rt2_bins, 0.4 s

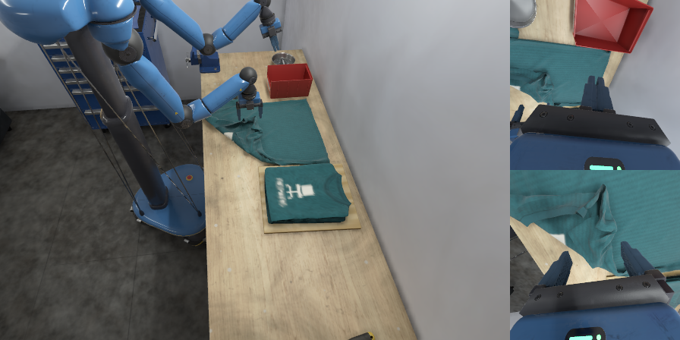R 487 -60 1032, 4 0 -100, 100 0 4, 91. L 650 221 1203, 32 -15 -93, 95 5 32, 4. Base. Camera 349 -1059 1991, 10 58 -81, 99 -14 3

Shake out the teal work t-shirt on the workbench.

0 103 94 136 129 127 128 1 128 128 128 128 128 128 236 128 128 128
